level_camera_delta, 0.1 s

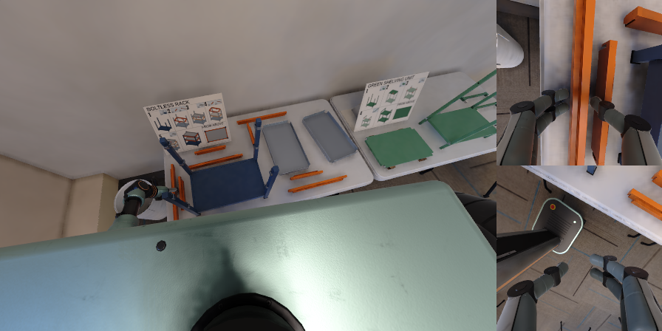R 230 721 49, -6 100 -4, 71 7 71, 31, tips 0 -25 145, 12 23 146, -12 23 146. L -419 905 244, 21 95 22, 93 -26 24, 31, tips 0 25 145, 12 -24 146, -12 -24 146. Base. Camera 929, 0 91 41, 100 0 0

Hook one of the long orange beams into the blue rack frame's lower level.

R500500500500500500501t500500500i500501500m500501500 L500500500500500500499t500498500i500501500m500501500
